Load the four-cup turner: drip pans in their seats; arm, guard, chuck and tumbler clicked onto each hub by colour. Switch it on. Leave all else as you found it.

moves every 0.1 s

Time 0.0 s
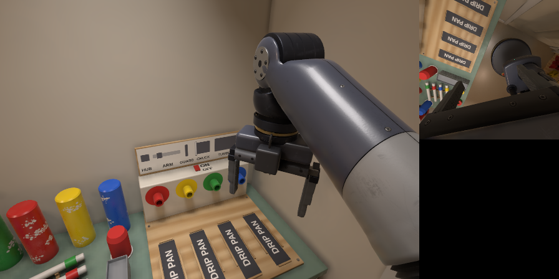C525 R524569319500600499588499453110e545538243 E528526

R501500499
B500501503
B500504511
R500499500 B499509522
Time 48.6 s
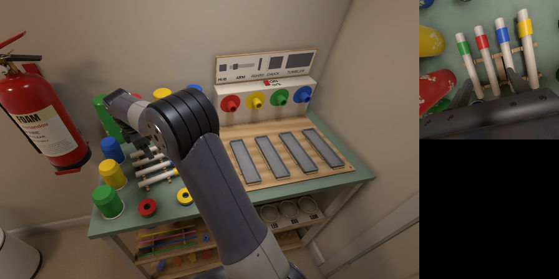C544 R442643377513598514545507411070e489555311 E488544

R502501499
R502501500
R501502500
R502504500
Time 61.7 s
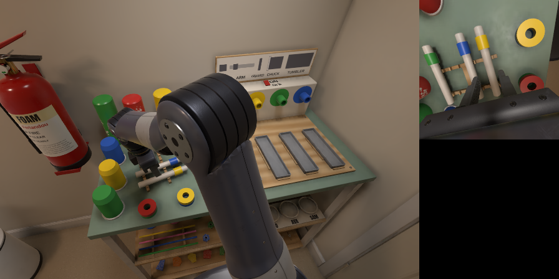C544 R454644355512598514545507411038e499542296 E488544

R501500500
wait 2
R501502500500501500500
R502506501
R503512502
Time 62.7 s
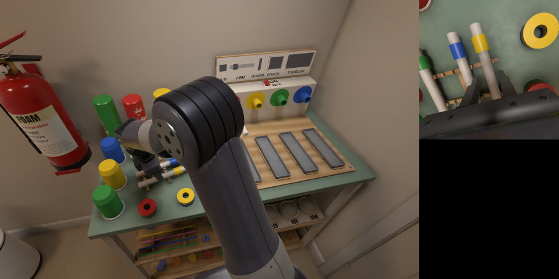C544 R455654356513598514544507411038e495545301 E488544

R503517501
R502510501
R501504500
R501501500
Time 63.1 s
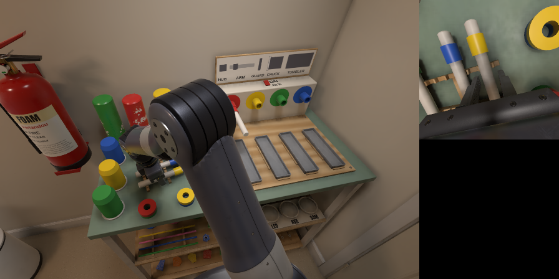C544 R455660357513598514544507410038e494547303 E488544

hold
hold
hold
R501499499500500500462
hold
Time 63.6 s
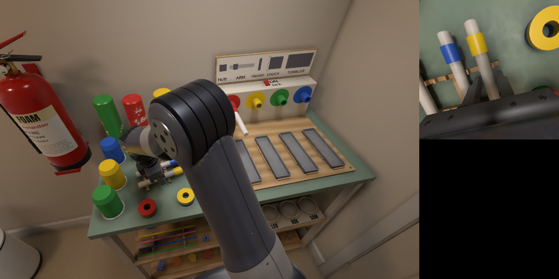C544 R455660357513598514544507410033e493547303 E488544

hold
hold
hold
hold
R501497500
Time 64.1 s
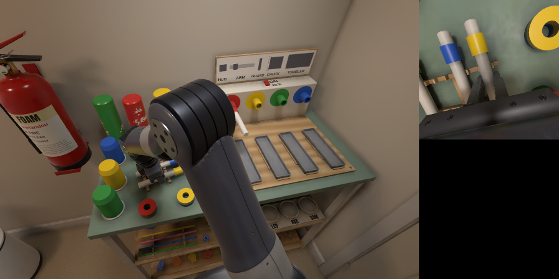C544 R455660357513598514544507410020e494547303 E488544

R502492500500499501500
R506484502500498501500
R512474504500496500500
R520467508499493499500
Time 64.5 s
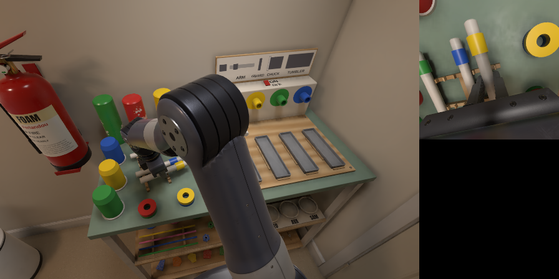C544 R459651358512598514548507412020e497544300 E488544

R531462513499489499500
R539461517499487500500
R544463518499485500500
R545467518499485499500
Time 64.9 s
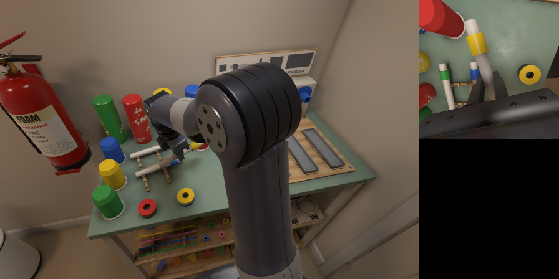C544 R475636366509599514565505424020e510538295 E488544

R546471519499484499500
R546474519500484499500
R547476519500484499500
R546479518500484498500
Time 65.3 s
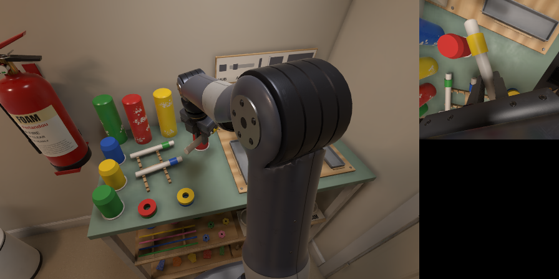C544 R495625374506599515581504441020e519535292 E488544

R547482519499483498500
R547485518499483499500
R548488518500483499500
R548491517501483498500
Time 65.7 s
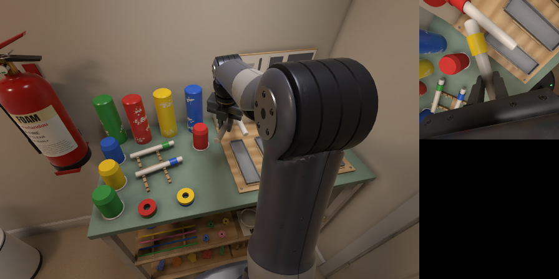C544 R512619381503599515592503461020e525535293 E488544

R549494518500483498500
R549498518500483499500
R548503517500482499500
R548507517501481498500
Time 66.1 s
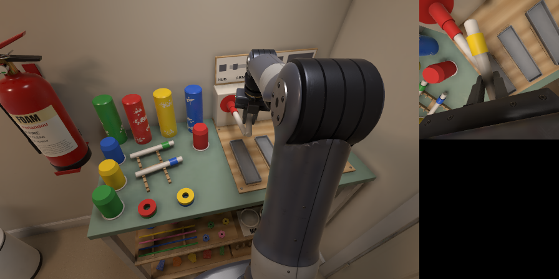C544 R533619389500599516599502486020e531537298 E488544

R547512517501482498500
R544517516501483499500
R537519515501484499500
R529519514501487499500
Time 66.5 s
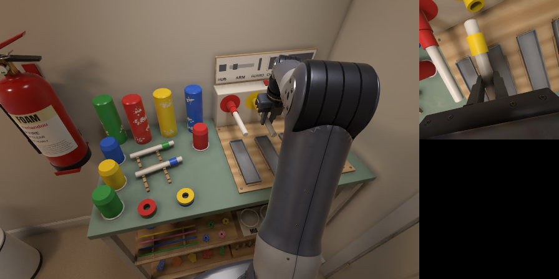C544 R553627397497599516599501514020e538541307 E488544

R520517513501491499500
R512513511501494499500
R505506507
R501502503
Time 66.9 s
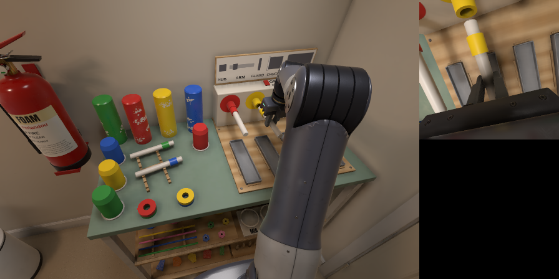C544 R558632401496598517598500521020e542545313 E488544

R499499501
hold
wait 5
R499499499
hold
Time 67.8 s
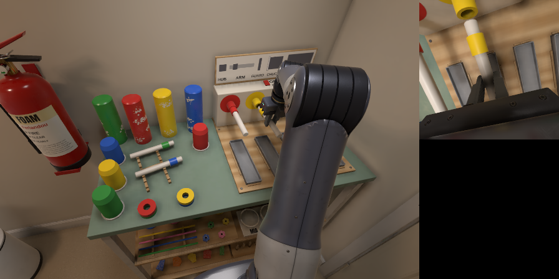C544 R557631401496598517598500521020e542545313 E488544

hold
hold
R500500500
R500501502
R499500504
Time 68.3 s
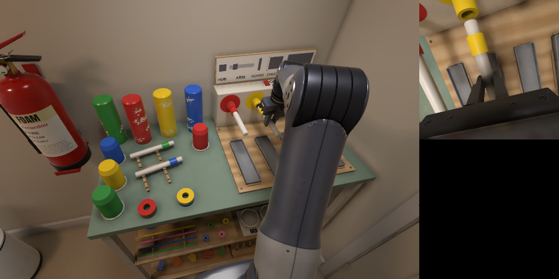C544 R557632402496598517598500521020e542546314 E488544

R499499505
R499500505
R499500505
R498499506
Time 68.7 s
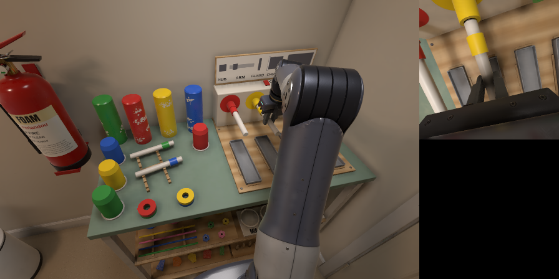C544 R556632405496598517598500521020e542547316 E488544

R498499507
R498499509
R498499510
R498499511
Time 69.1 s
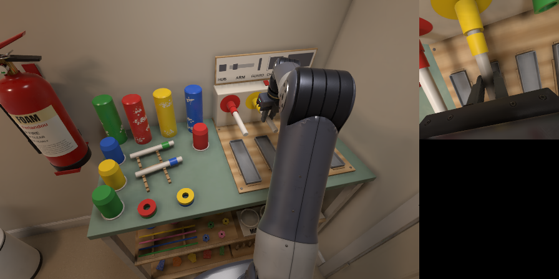C544 R556632409496599517598500521020e542549319 E488544

R497499511
R497499510
R497499513
R497500514
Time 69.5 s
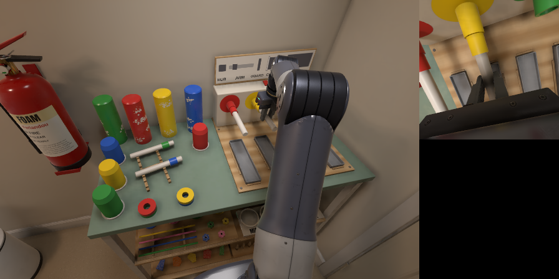C544 R555632411496599515598500522020e542551323 E488544

R497500515
hold
hold
R498500508
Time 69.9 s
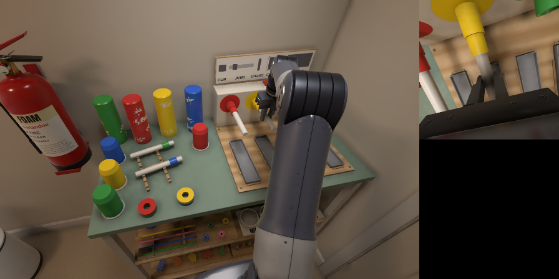C544 R555632411496599514598500521020e542552324 E488544

R499499503
R500499500
R500499498
R500499498
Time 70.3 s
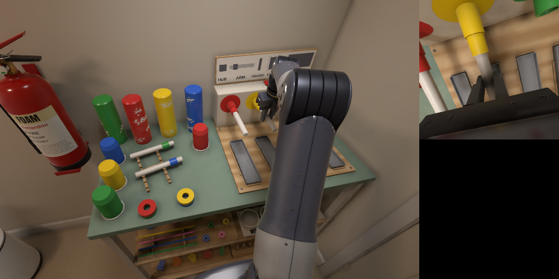C544 R555632410497599515598500521020e542550320 E488544

hold
hold
R500499499500500500500 B500500500
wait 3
R500499499500500500518
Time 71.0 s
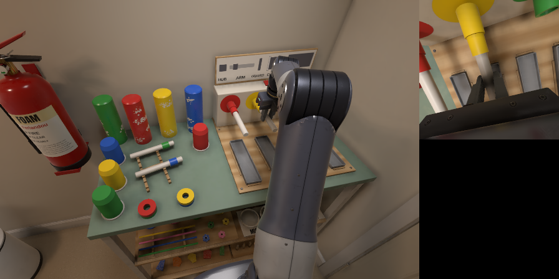C544 R555632410497599516598500521020e542550320 E488544

hold
hold
hold
R500497498
